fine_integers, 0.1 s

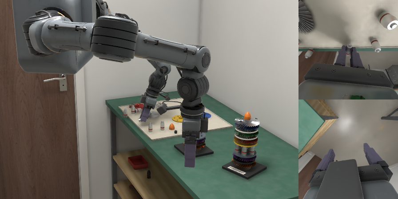R 464 -266 309, 0 0 -100, 0 -100 0, 94. L 195 644 50, -32 -8 -94, 26 -97 0, 19. Base. Camera 495 -1453 893, -12 94 -33, 99 13 0
46370,-26598,30903,-31411,8,2,9400,19474,64374,5028,30329,4047,-5131,1852,0,0,0

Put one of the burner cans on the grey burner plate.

46357,-26605,30899,-31419,3,-1,9400,19783,61721,6363,30784,3731,-3115,40,10,-15,1
